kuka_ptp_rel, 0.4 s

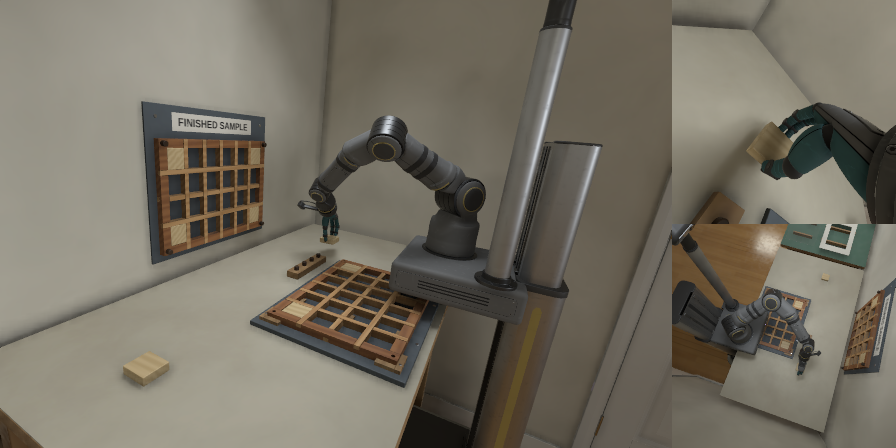R joints -45 56 -53 103 5 43 93, 475 -87 873, -3 -3 -100, -2 -100 3, 44, tips 13 11 104, 20 67 105, 6 67 105. Torso joints 581. Base. Camera 0 943 1236, 39 -88 -27, -90 -43 9

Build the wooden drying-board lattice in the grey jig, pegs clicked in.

PTP_REL {A1 -19.58, A2 -5.12, A3 -3.40, A4 14.56, A5 0.42, A6 0.98, A7 8.89}
GRIP(28.9)
